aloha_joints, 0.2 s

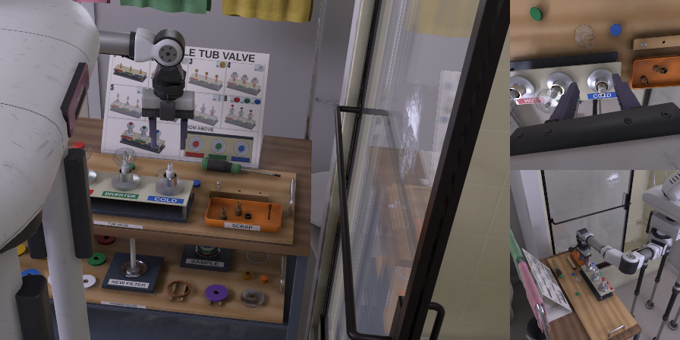R joints -17 105 89 108 75 87 -90, 609 -291 1003, -1 1 -100, -2 -100 -1, 54. Torso joints 670. Base. Camera -644 -339 1700, 85 -10 -52, -8 -99 7
[-0.296, 1.825, 1.555, 1.891, 1.314, 1.515, -1.564, 0.49, 0.670, 0.000, 0.000, 0.000]

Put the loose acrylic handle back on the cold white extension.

[-0.293, 1.768, 1.634, 1.831, 1.390, 1.469, -1.488, 0.59, 0.670, 0.000, 0.000, 0.000]
